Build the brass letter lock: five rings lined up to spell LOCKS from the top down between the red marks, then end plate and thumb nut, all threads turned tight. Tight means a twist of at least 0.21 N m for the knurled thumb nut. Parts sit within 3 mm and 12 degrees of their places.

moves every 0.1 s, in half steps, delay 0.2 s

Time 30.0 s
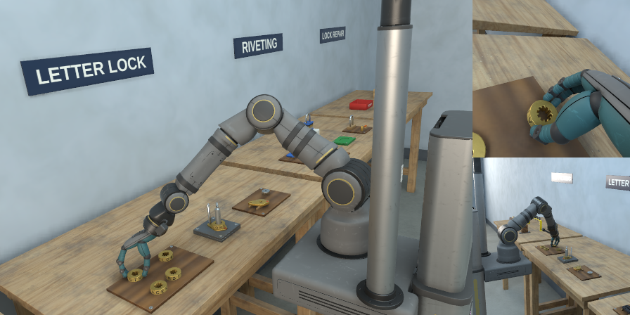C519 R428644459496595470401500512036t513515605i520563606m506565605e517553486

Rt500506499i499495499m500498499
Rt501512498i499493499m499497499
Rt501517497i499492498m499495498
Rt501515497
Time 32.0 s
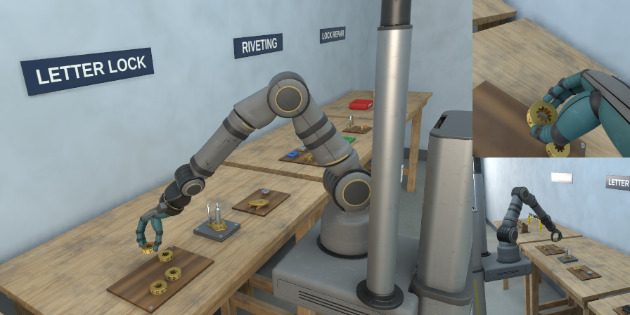C519 R437630469481595476421500561033t512516604i520561605m505562605e529537457

R539480541502552500500
R541480541502552500500
R541480541500552500500
R539480541500552500500
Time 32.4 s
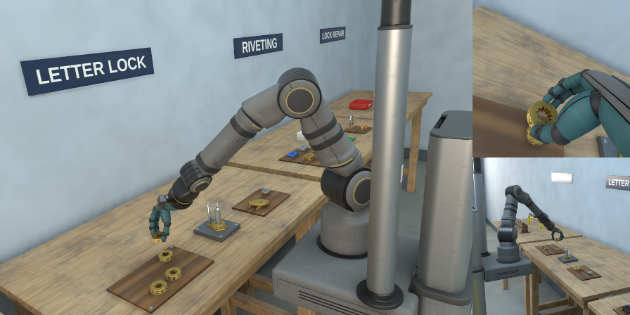C519 R443626476475595483442499581033t512516604i520561605m505562605e533535450

R539480541500552500500
R539480539500552500500
R539480539500552500500
R539482539500552498500
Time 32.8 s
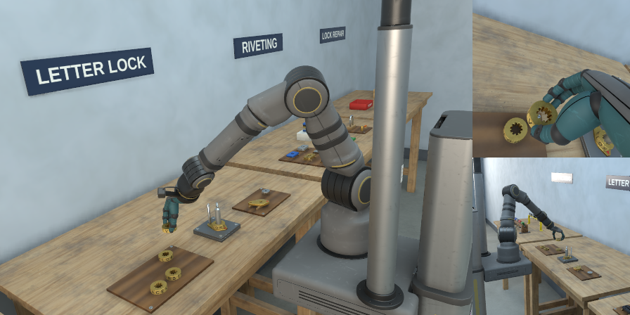C519 R449623482471595491468499595033t512516604i520561605m505562605e536534447

R539482539502550498500
R539484541502550498500
R539484541502550500500
R539488541500552500500
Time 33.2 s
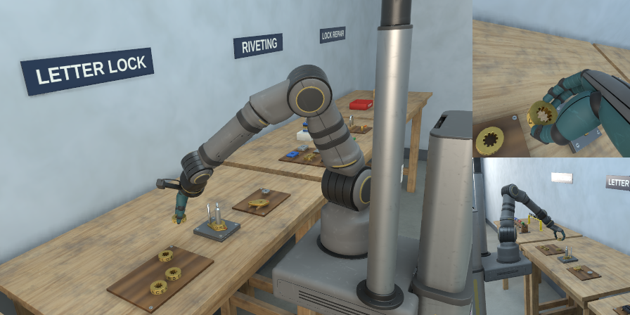C519 R456620489470595500496499600033t512516604i520561605m505562605e537534447

R541490543500552500500
R541494543500552500500
R541496545500552500500
R543500545500552500500
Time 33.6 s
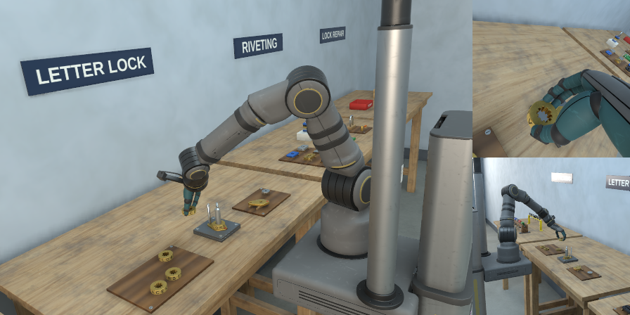C519 R462618496471595509524498597033t512516604i520561605m505562605e536534446

R543502547500552500500
R545506547500552500500
R545506547500552500500
R543508547500550498500
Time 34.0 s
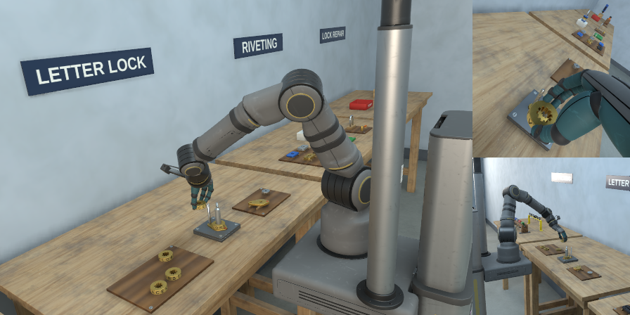C519 R469618503474595517551499586033t512516604i520561605m505562605e533536446

R541506545500548498500
R535506539502540498500
R528504530502532500500
R519502519500520500500
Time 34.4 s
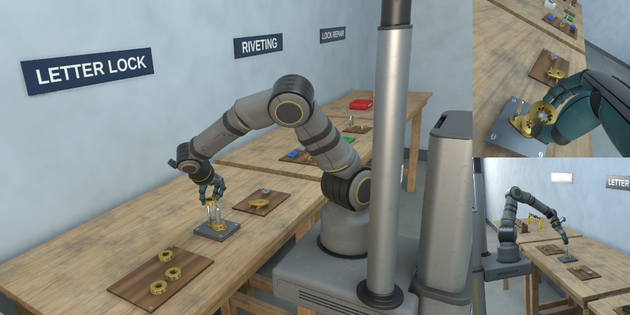C519 R475619510481595523573498568033t512516604i520561605m505562605e528539447

hold
hold
hold
hold
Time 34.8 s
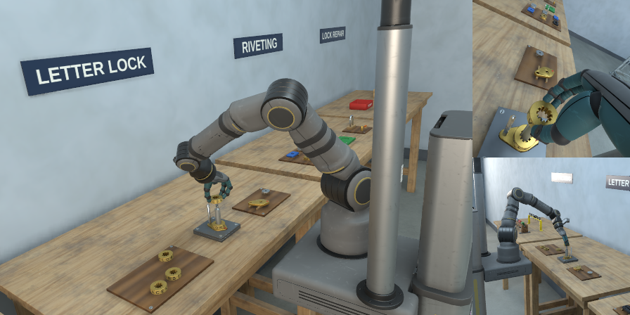C519 R479620514484595526582498557033t512516604i520561605m505562605e525540448

R502512502
R504526502500500502500
R504536502
R502536502
R502536502
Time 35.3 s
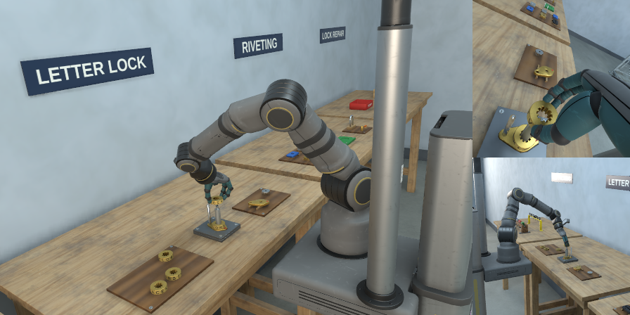C519 R479621514484595526582498557033t512516604i520561605m505562605e524541448

R502538502
R502548500
R502556502
R502558502
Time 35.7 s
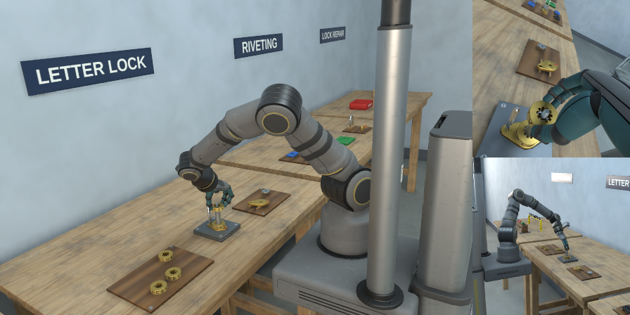C519 R480627515484595526582499557033t512515604i520561605m505562605e522543447

R500554502t501511499i500494499m500497500
R500536502t500504500i500498500m500499500
Rt500499500i500501500m500501500
Rt500499500i500502500
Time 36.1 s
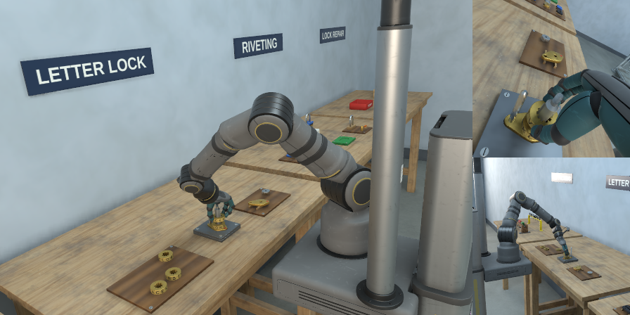C519 R480637515484595526582499557033t512515604i520561605m505562605e517547446

Rt500498500i500502500m500502500
Rt500498500i500502500m500503500
Rt500495500i500506500m500506500
Ri500506500
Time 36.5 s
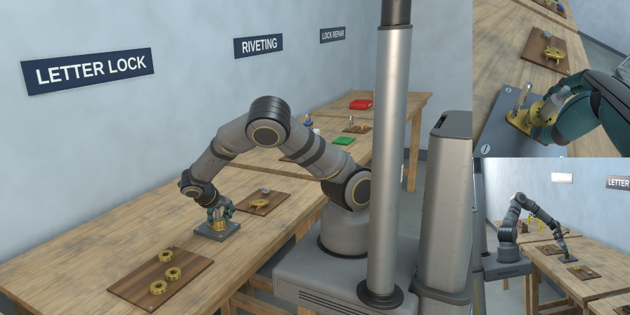C519 R479639515484595526582499557037t512513605i520563606m505563605e516548446

Rt501497500m500504500
hold
hold
hold
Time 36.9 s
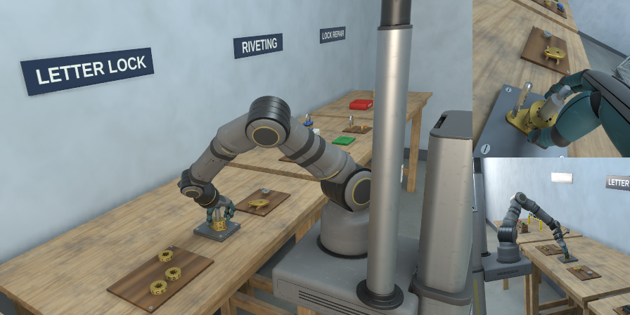C519 R479639515484595526582499557048t513509605i520569606m505569605e516549446

R502476500
R504450498
R504414496
R504392494500496500500
R499396484500486500500
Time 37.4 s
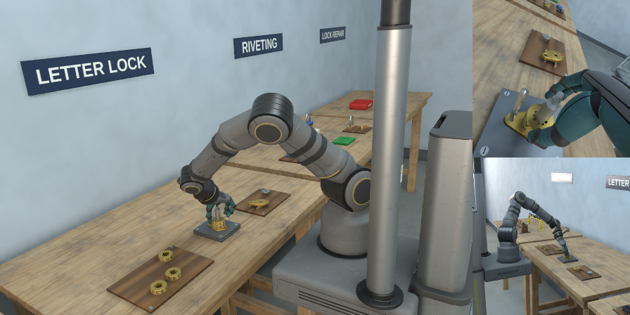C519 R480634514483595526582499557048t513509605i520569606m505570605e518547446

R492412471500474500500
R485444461500464500500
R479470456498456500500
R477490454498452498500
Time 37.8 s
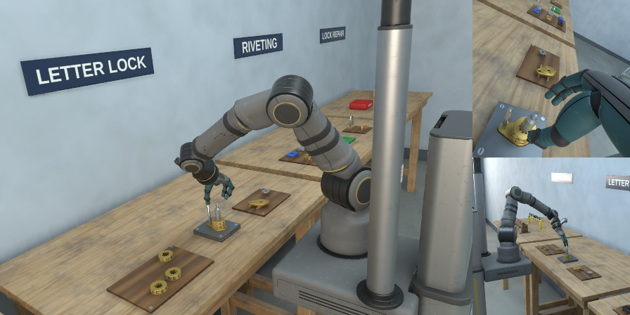C519 R479619511481595524577499564048t513509605i520569606m505570605e528539447

R473498454498450498500
R471504452500450500500
R467506451500450500500
R465510451500452500500
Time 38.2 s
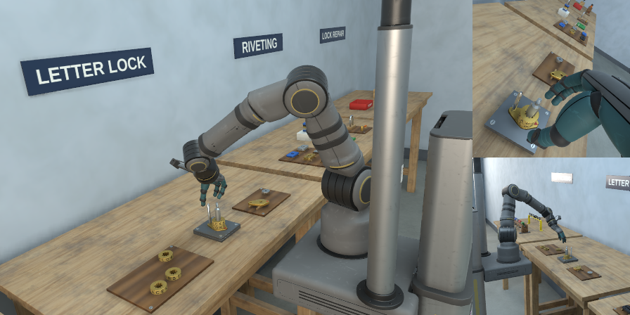C519 R475616503476595518558499582048t513509605i520569606m505570605e536534447

R461514451498452500500
R457518451498450500500
R455518451498450500500
R455518451500450500500
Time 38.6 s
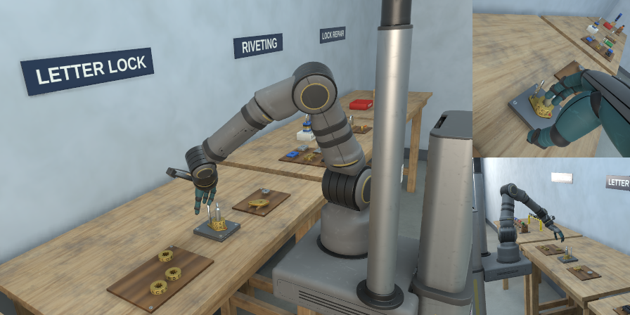C519 R470618495472595511534499594048t513509605i520569606m505570605e540532447

R455520451500450500500
R455520451500450500500
R457520451498450500500
R459520451498450500500
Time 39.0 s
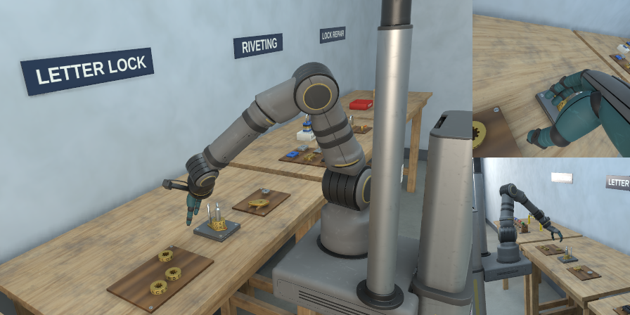C519 R462621486471596503506499600048t513509605i520569606m505570605e540533446

R463520451498450500500
R469520452500450500500
R475518452500450500500
R487518453500450500500
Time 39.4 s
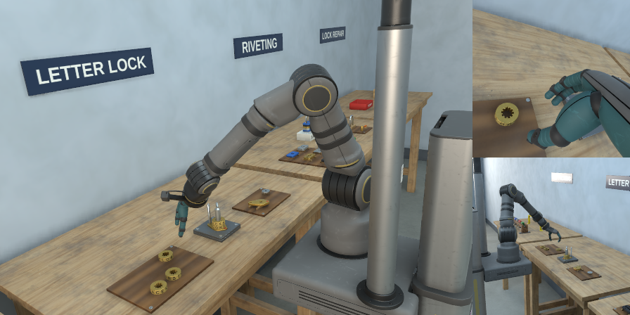C519 R456625478471596494478499598048t513509605i520569606m505570605e539533445

R497520454500450500500
R507524454498450500500
R509528453498450498500
R503538454498452498500
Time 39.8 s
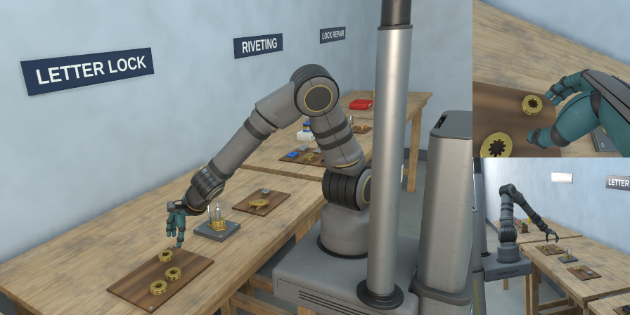C519 R454628469474596487452499588048t513509605i520569606m505570605e539533445

R495544456500454498500
R491542461500462500500
R490534469500470500500
R493520483500480500500
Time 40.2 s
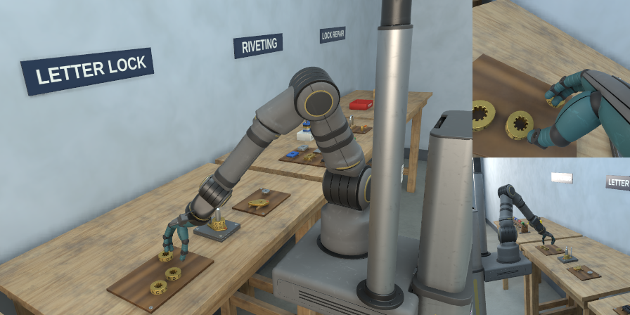C519 R454634462480596481431500572048t513509605i520569606m505570605e539534441

R494510494
hold
hold
hold
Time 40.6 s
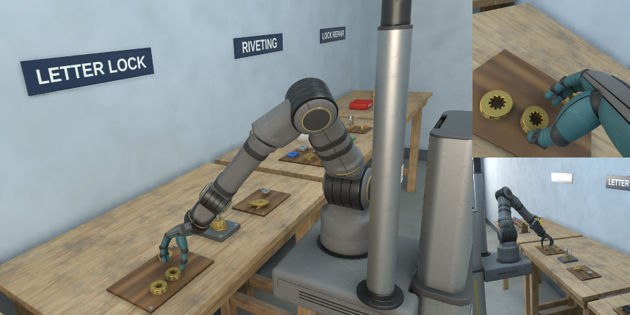C519 R453638458482596479423500564048t513509605i520569606m505570605e536539433

R498512502
R494526502
R494536502
R496536502
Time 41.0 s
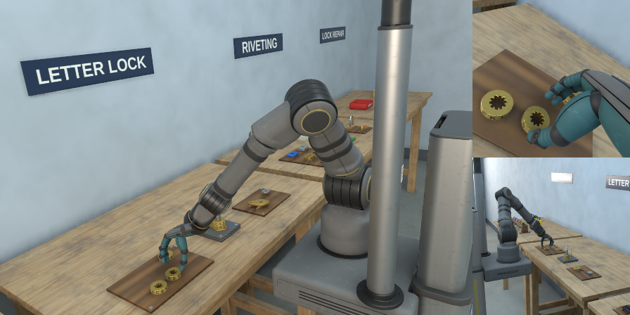C519 R453639458482596479423500564048t513509605i520569606m505570605e536540432

R498526502
hold
hold
Rt500504500i500498500m500498500
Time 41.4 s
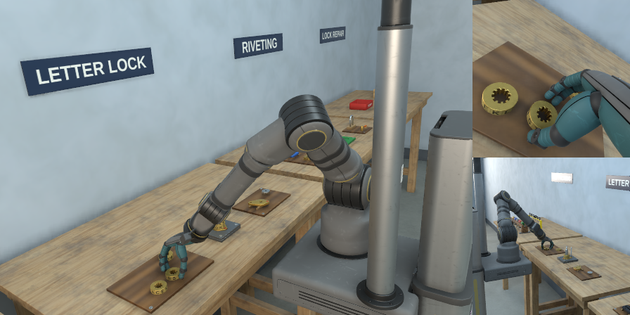C519 R452644458482596479423500564048t513509605i520569606m505570605e532546426

Rt500506500i500495500m500495500
hold
Rt500505500i500495500
Rt500504500i500494500m500495501
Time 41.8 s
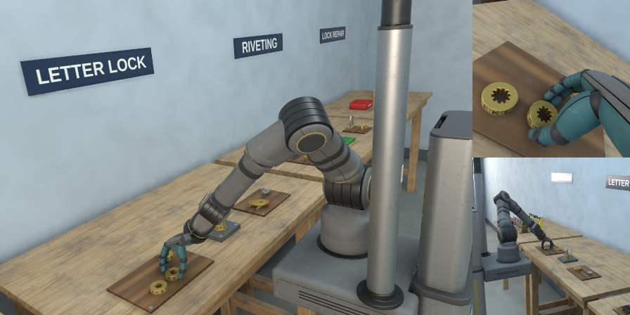C519 R452644458482596479423500564042t513512605i520566606m505568605e532546425

Rt500504500i500494500
Rt500499500i500499500m500495500
Rm500494500
Rm500494500
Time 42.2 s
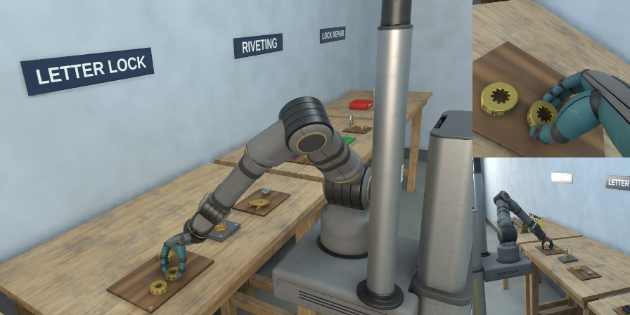C519 R452644458482596479423499564036t513515605i520562606m506564606e532546425

Rt500504499i499496499m500499499
Rt500511499i499494499m499498499
Rt501515497i499492498m499495498
Rt501515497
Ri499492498m500493498
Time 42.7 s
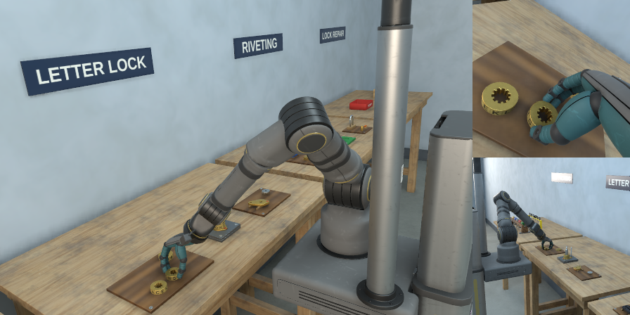C519 R452644458482596479423499564034t512515605i520561605m506563605e532546425

hold
Ri499491499
Rm500494499
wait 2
R502478502498506500500
R502456504498512500500
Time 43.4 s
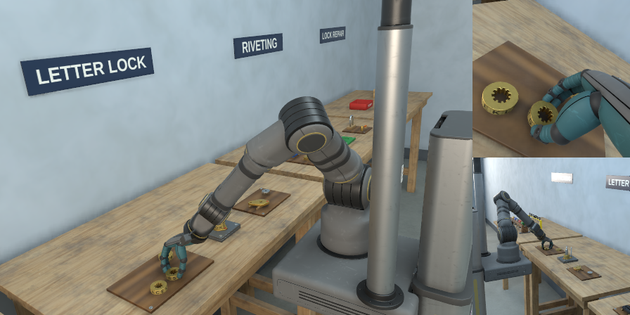C519 R452644458482596479423500564033t513516604i520561606m506562605e532546425

R507436515500524500500
R512428529500536500500
R519438540500544500500
R525450546500548500500
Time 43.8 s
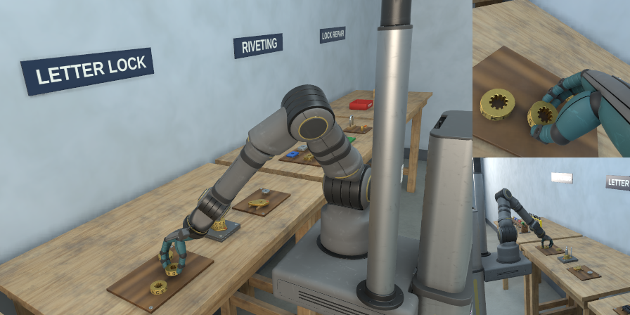C519 R453639458481596479427500568033t513515604i520561606m506562605e535540432

R528464550500550500500
R528470552500550500500
R526474552500550500500
R526474552502550500500
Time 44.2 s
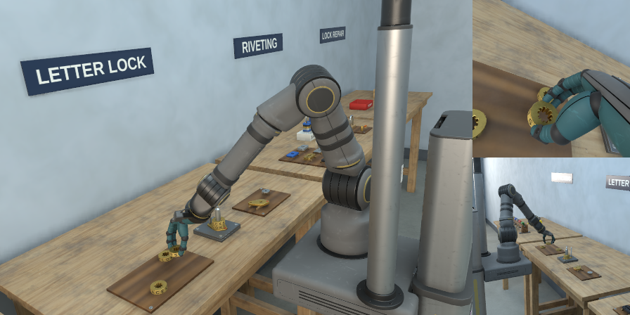C519 R456631465476596485446500584033t513515604i520561606m506562605e540533444

R526474552502550500500
R528474552502550500500
R528476552500550500500
R526474554500552500500
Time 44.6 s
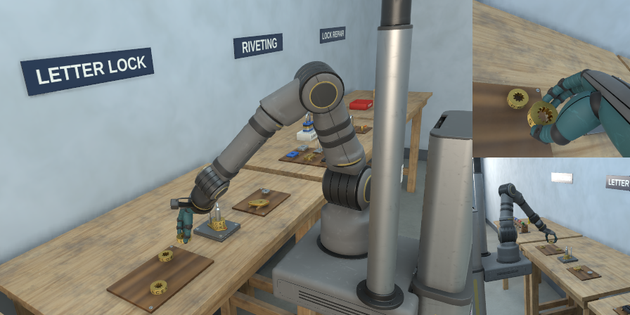C519 R460626474473596493472499596033t513515604i520561606m506562605e542532446

R526474554500552500500
R526474554500552500500
R526476554500550500500
R526480554500550500500
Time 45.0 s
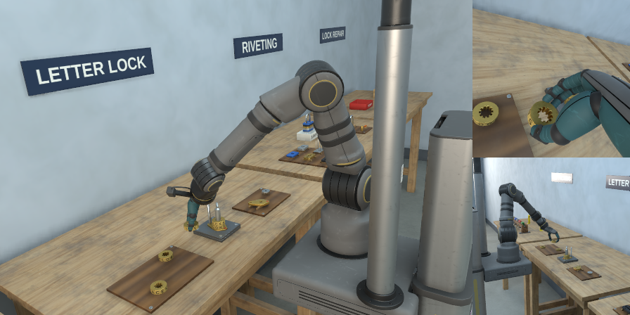C519 R464622482471596501500499600033t513515604i520561606m506562605e542532447

R528484556500550500500
R528486558502550500500
R530490560502550500500
R530494562502550500500
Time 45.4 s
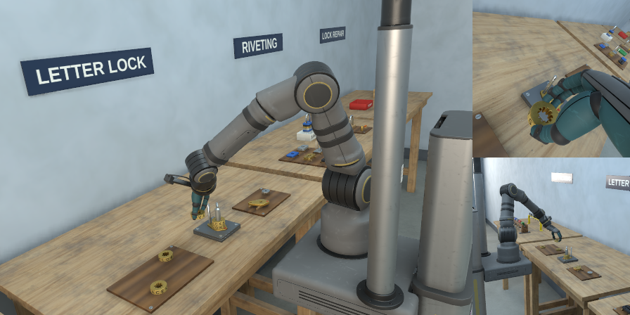C519 R468619491473596509528499596033t513515604i520561606m506562605e540532447

R529500564500550500500
R531504566500550500500
R531506566500550500500
R531508564500548500500
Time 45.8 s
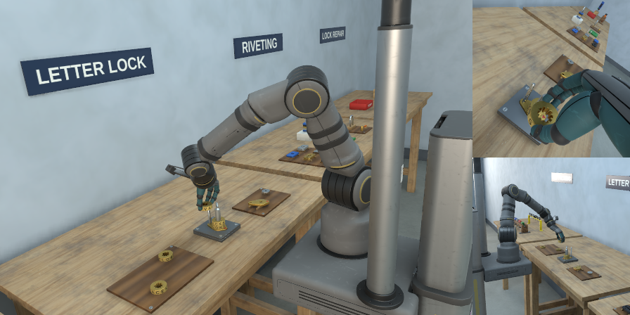C519 R473618501476596517553499585033t513515604i520561606m506562605e536534447

R526508556500540500500
R521506544500532500500
R514504527
R507502515500510500500
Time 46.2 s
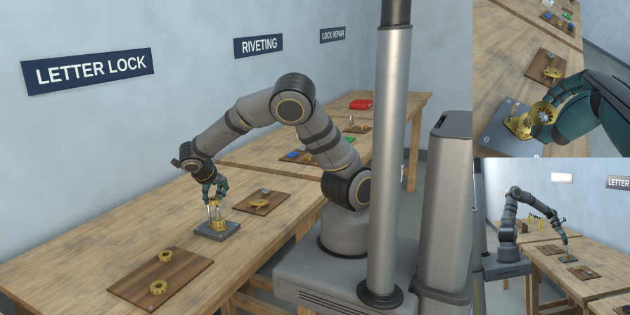C519 R478619511481596522574499568033t513515604i520561606m506562605e529538448

R504500506
hold
hold
R502512502502500498500
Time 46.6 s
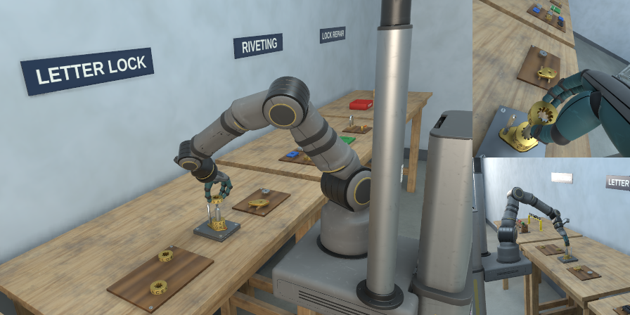C519 R479620515483596524579499561033t513515604i520561606m506562605e526539448

R502526502504500498500
R502538502
R500542500
R500544500
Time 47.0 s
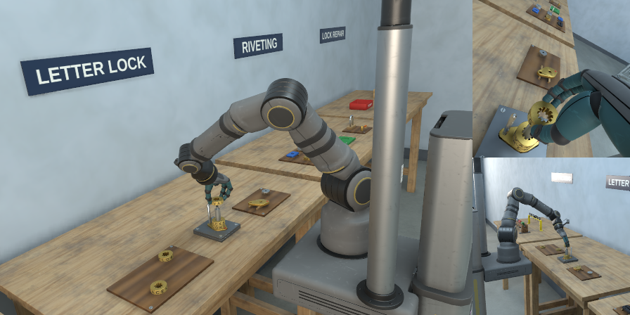C519 R479622515484596525579497561033t513515604i520561606m506562605e525540448

R500548500
R502552502
R502552502t501511498i499494498m500496499
R502538502t500504500i500498500m500499500
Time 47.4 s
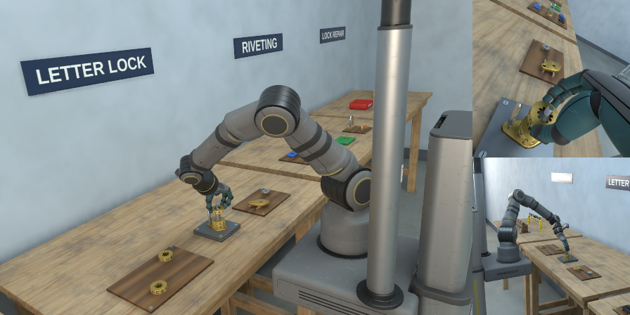C519 R479630515484595526579497561033t513515604i520561606m506562605e521543447

Rt500499500i500501500m500501500
Rt500499500i500501500m500502500
Rt500499500i500502500m500502500
Rt500498500i500503500m500503500
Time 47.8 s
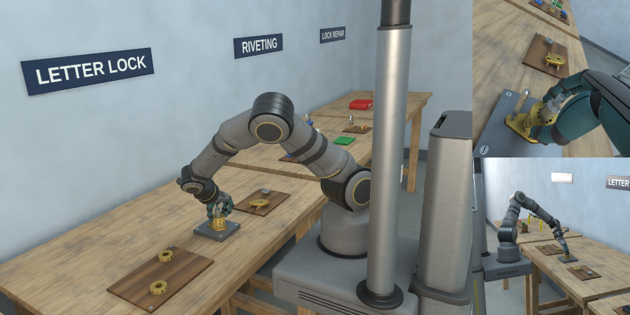C519 R479636515484595526579497561036t512514605i520562606m506563605e518547446

Rt500495500i500507500m500505500
Rt500494500i500507500m500505500
Rt500497500
Ri500502500
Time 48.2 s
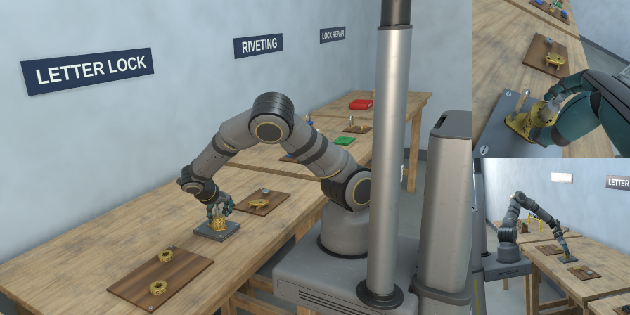C519 R479636515484595526579497561044t512510605i520567606m506567605e518547446

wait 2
R502478500
R502454498
R504420496
R501402490500498500500
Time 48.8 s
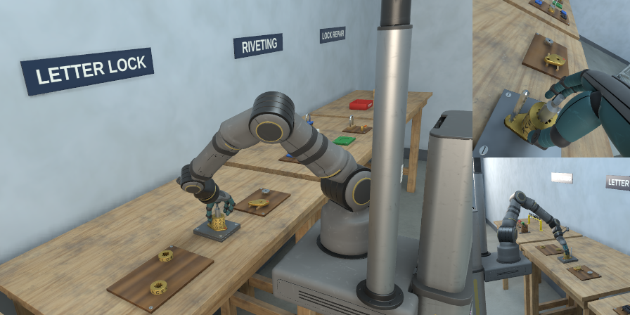C519 R479634515484595526579497561049t512508604i520570606m506569605e518546446

R478408470500492500500
R452430448498484500500
R427466428498478500500
R414496419498472500500
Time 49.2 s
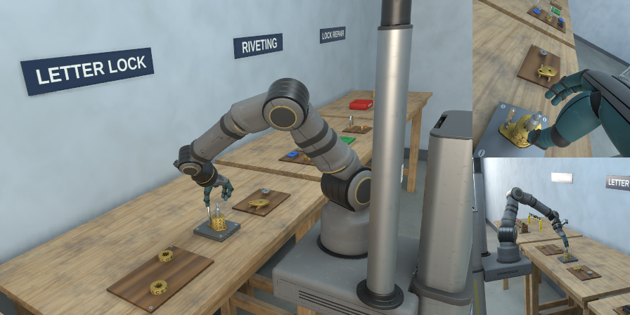C519 R478620512483595525578497563049t512508604i520570606m506569605e526540447

R410524415498470502500
R410542415498468502500
R412552417498468502500
R412558417498468502500
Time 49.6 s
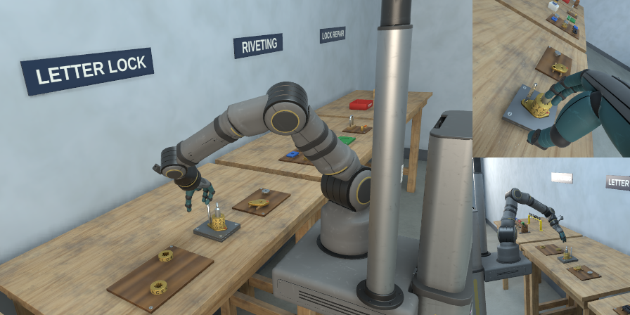C519 R465619499480596522568498573049t512508604i520570606m506569605e525541443

R417564424498470502500
R427568430496472502500
R442566446496478502500
R459556463498484500500
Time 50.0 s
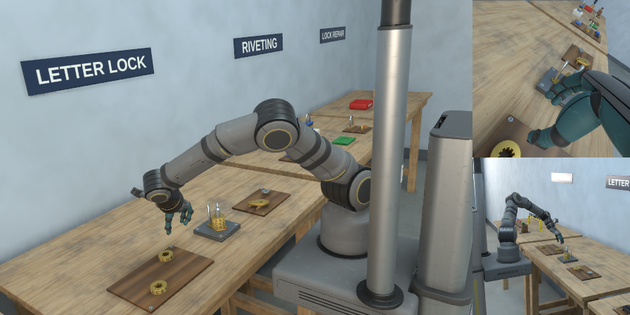C519 R451629485476596517554499584049t512508604i520570606m506569605e519549438

R475538480
hold
R498506498
hold
